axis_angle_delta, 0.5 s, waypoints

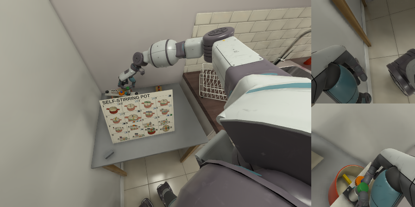R 743 -235 948, 2 7 -100, 42 91 7, 9, tips 25 37 133, 27 76 135, 9 56 78. L 78 221 561, -45 -1 -89, -89 0 45, 30, tips 21 -33 153, 30 -83 154, 6 -83 155. Base. Head -36 51. Camera 103 -45 1533, 51 -37 -78, -59 -81 0

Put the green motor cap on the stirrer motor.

right position: 0.0 0.0 -0.7; rotation: -0.33 -0.78 0.53 0.1; gripper: 0.0; thumb: 0.1 0.7 -0.2; index: 0.1 -0.6 -0.3; middle: 0.0 0.0 0.0
left position: 0.0 0.0 0.0; gripper: 3.0; thumb: 0.0 0.0 0.0; index: 0.0 -0.1 0.0; middle: 0.0 0.0 0.0
base: 0.0 0.0 0.0
